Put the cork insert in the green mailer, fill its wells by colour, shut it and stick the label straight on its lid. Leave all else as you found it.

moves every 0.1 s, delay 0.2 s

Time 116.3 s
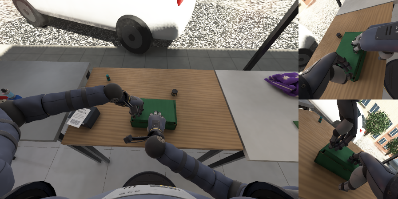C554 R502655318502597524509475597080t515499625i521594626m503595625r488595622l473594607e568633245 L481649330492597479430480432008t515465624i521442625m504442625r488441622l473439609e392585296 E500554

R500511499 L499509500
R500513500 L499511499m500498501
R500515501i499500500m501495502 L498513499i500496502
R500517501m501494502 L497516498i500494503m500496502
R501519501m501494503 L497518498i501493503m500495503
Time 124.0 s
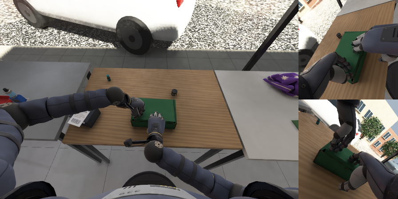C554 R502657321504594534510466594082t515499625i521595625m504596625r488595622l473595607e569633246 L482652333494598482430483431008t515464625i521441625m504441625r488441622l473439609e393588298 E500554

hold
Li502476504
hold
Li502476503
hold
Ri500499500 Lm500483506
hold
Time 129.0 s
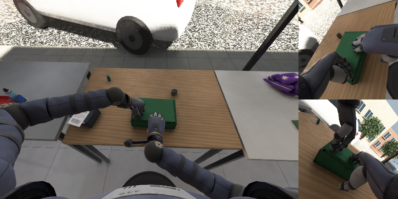C554 R502658321503594533510466594081t515499625i521595626m504596625r488595622l473595607e569633245 L482653333495598482430484431008t515464625i521441626m504442626r488441622l473439609e393589298 E500554

Li501480503m499482505
hold
Ri500499499
Rm502475501 Lm499483505
hold
Li502480503
Ri500500501
Lm500484506
hold
hold
hold
hold
Li502481503
Lm499485506
Rm503475501
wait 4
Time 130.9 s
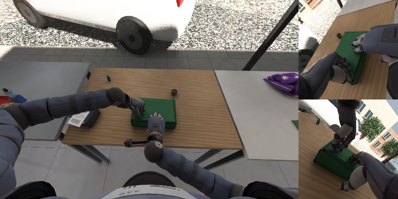C554 R502658321503594533510466594081t515499625i521594626m504595625r488595622l473595607e569633245 L482653333495598482430484431008t515464625i521442625m504441625r488441622l473439609e393589298 E500554

hold
Ri500500499
Rm502476502
hold
hold
Ri500500501 Li502481504
L495525498
hold
Rm501476501
Rm501475501
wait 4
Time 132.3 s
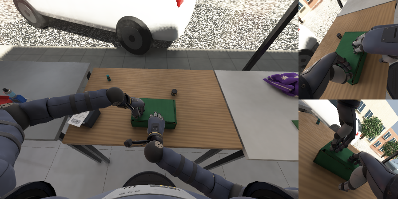C554 R502658321503594533510466594081t515499625i521595626m504596625r488595622l473595607e569633245 L482653333495598482430484431008t515464625i521442626m504441625r488441622l473439609e393589298 E500554

hold
hold
hold
Ri500499499 Lm498485506
hold
hold
Li502481503
Ri500500501
hold
Lm499485507
hold
hold
hold
Li502480504
hold
Ri500501500
L495526498
hold
hold
Li502479503m499484506
hold
Ri500499500
hold
hold
Li502478503
Lm499483506
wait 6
Ri500499500m502476502
hold
hold
hold
Ri501499499
Li502478504m500483507
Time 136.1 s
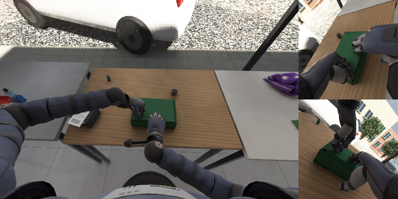C554 R502658321503594533510466594081t515499625i521594625m504596625r488595622l473595607e569633245 L482653333495598482430484431008t515464625i521442625m504442625r488441622l473439609e393589298 E500554

Rm502475501
Ri500501501 Li502479504
Ri499501501 Lm499483507
hold
hold
hold
hold
Ri500499500
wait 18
Lm498483507
hold
hold
hold
Lm499483507
hold
hold
hold
Ri500500501
hold
hold
hold
hold
Ri500499499
hold
hold
hold
hold
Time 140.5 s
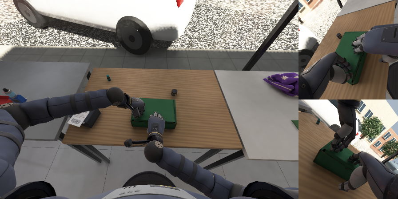C554 R502658321503594533510466594081t515499625i521595625m504595625r488595622l473595607e569633245 L482653333495598482430484431007t515464625i521442625m504442625r488441622l473439609e393589298 E500554

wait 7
Li502478504
hold
hold
hold
Ri499499501
Li502478502m499483506
hold
hold
Li502478503
hold
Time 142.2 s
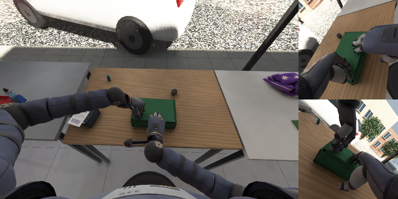C554 R502658321503594533510466594081t515499625i520594626m504595625r488595622l473595607e569633245 L482653333495598482430484431008t515464625i521442626m504442626r488441622l473439609e393589298 E500554

hold
Ri501500500
Ri501500499
hold
Lm499482507
hold
hold
Li502478504
hold
hold
hold
hold
hold
hold
hold
Li502477503
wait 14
Li502478504
hold
hold
hold
hold
hold
hold
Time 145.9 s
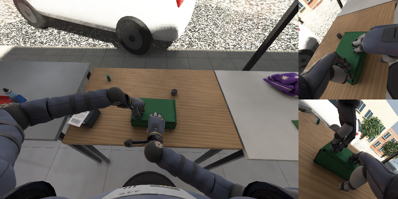C554 R502658321503594533510466594081t515499625i521595625m504596625r488595622l473595607e569633246 L482653333495598482430484431008t515464625i521442626m504441626r488441622l473439609e393589298 E500554

Lm499483506
hold
Li502478503
Li502478502
hold
hold
Lm499483506
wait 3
Lm499483507
Li502478504
hold
hold
Li502479504
hold
Li502480504
Lm499483507
Li502481504
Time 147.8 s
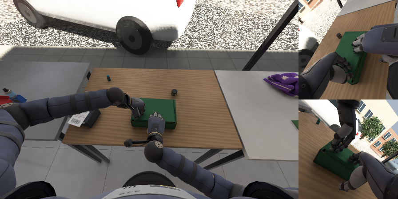C554 R502658321503594533510466594081t515499625i521595625m504595625r488595622l473595607e569633245 L482653333495598482430484431008t515464625i521442625m504441625r488441622l473439609e393589298 E500554

hold
Li502481504
Li502481504m499483507
hold
Li502481504
hold
Li502481503
hold
Li502480502
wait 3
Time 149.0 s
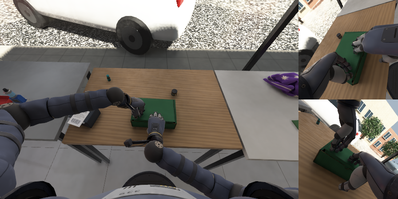C554 R502658321503594533510466594081t515499625i521595625m504595625r488595622l473595607e569633245 L482653333495598482430484431007t515464625i521442625m504442625r488441622l473439609e393589298 E500554

Rm501476502
hold
Li502480504
Lm499482507
hold
hold
Rm502475501
hold
hold
Li502479503m499482506
hold
Lm499481506
hold
Li501480504m499482507
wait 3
Rm503475501
hold
hold
Rm502475501
hold
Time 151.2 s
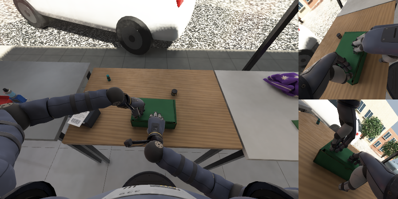C554 R502658321503594534510466594081t515499625i521595625m504595625r488595622l473595607e569633245 L482653333495598482430484431008t515464625i521442625m504441625r488441622l473439609e393589298 E500554

hold
R500527502
Lm500482507
hold
Li502480504
Li502480503
hold
hold
Rm501476502 Lm499482506
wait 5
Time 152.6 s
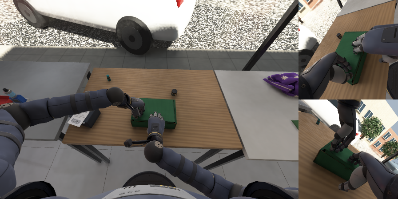C554 R501658321503594534510466594081t515499625i521595625m504596625r488595622l473595607e569633245 L482653333495598483430484431008t515464625i521442626m504441625r488441622l473439609e393589298 E500554

hold
hold
hold
hold
hold
hold
Li501480504
Rm502475501
hold
Li501480503
hold
Lm499483506
hold
hold
hold
Li502480503
hold
hold
Rm503476502 Li502480503
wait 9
Rm501476502
hold
hold
Rm502475501
hold
hold
hold
hold
hold
hold
Lm500482507
hold
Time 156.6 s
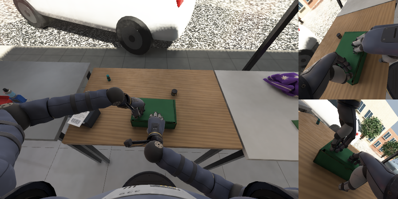C554 R502658321503594534510466594081t515499625i521595625m504596625r488595622l473595607e569633245 L482653333495598483430484431008t515464625i521442625m504442625r488441622l473439609e393589298 E500554

hold
Lm499482507
hold
hold
Rm502476502
Li501480504
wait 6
Lm499483506
Rm502475501
Li502480503
hold
hold
hold
hold
hold
Lm500483506
hold
hold
Li502480503
Li502480502
hold
Lm499484506
hold
Rm502476502 Li501481504m499483507
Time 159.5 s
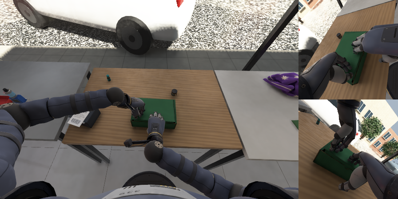C554 R502658321503594534510466594081t515499625i521595625m504595625r488595622l473595607e569633245 L482653333495598483430484431008t515464625i521441625m504441625r488441622l473439609e393589298 E500554

L495526498
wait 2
Lm499483508
Li501480505
hold
Li501480504
hold
L495528498
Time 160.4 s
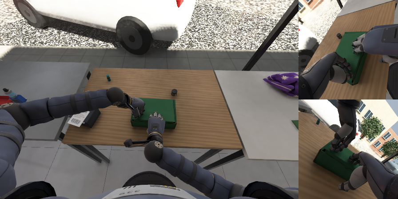C554 R502658321503594534510466594081t515499625i521595625m504596625r488595622l473595607e569633246 L482653334495598483429484431007t515464625i521442626m504442626r488441622l473439609e393589299 E500554

Lm499482506
hold
Lm499481507
Li502479504
hold
Li502478504
Rm501475501 Li502478503
L495527498m500481506
hold
Rm502475501 Li502478503
Lm499481506
hold
Lm499481507
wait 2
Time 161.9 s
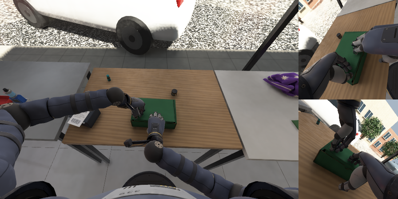C554 R502658321503594534510466594081t515499625i521595625m504595625r488595622l473595607e569633246 L482653333495598482430484431008t515464625i521442625m504441625r488441622l473439609e393589298 E500554

hold
hold
hold
hold
hold
Li501478504m499480507
hold
Rm502476502
hold
L496526498
hold
Li502479503
Lm499481507
hold
Lm499482507
Rm502475501
hold
Li502479503
Lm499482506
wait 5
Lm500482507
hold
Rm503476502
hold
hold
hold
Li502480504m499482507
hold
Li502480503
Rm502475501 Lm499482506
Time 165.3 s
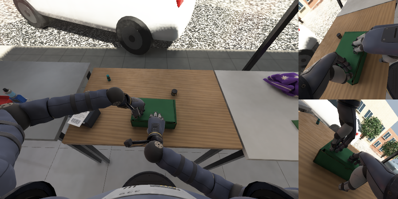C554 R502658321503594534510466594081t515499625i521595625m504596625r488595622l473595607e569633245 L482653333495598483430484431008t515464625i521442626m504441626r488441622l473439609e393589298 E500554

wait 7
Li501479504
hold
Rm501476502
L495526498
hold
hold
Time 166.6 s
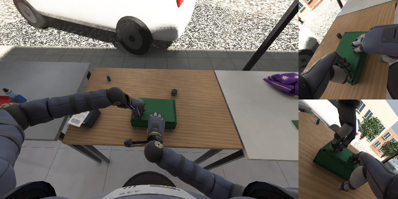C554 R502658321503594534510466594081t515499625i521595625m504595625r488595622l473595607e569633245 L482653333495598482430484431008t515464625i521442626m504441626r488441622l473439609e393589298 E500554

Li502480503
hold
hold
hold
hold
Rm502475501
Li502480503m499483506
Li502480502
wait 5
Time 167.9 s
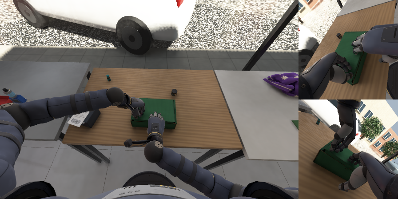C554 R501658321503594534510466594081t515499625i521595625m504595625r488595622l473595607e569633245 L482653333495598483430484431008t515464625i521441625m504442625r488441622l473439609e393589298 E500554

Li502481504
hold
Rm502476502
hold
hold
Li502481504
hold
hold
Li502482504
Lm499483507
Li501483504
hold
hold
hold
hold
Rm503475501
hold
hold
Li502482503
hold
hold
hold
Lm500483507
hold
Lm500482506
Rm501476502
hold
Lm499482506
hold
hold
Li501482503
hold
hold
hold
Li501482503
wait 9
Rm502475501
Li502482503
hold
hold
hold
hold
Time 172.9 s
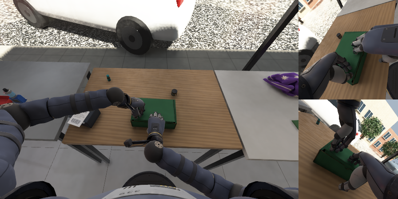C554 R502658321503594534510466594081t515499625i521595625m504595625r488595622l473595607e569633245 L482653333495598483430484431008t515464625i521442625m504442625r488441622l473439609e393589298 E500554

hold
Li501482504
Rm502476502
Lm499482507
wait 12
Rm502475501
hold
Li502483504m500483507
hold
hold
hold
Li502482502
hold
Li501481502m499482506
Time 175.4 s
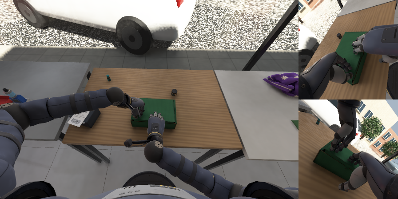C554 R502658321503594534510466594081t515499625i521595625m504595625r488595622l473595607e569633245 L482653333495598482430484431007t515464625i521443626m504442626r488441622l473439609e393589298 E500554

Lm499482506
Rm502476502
hold
Lm499482507
hold
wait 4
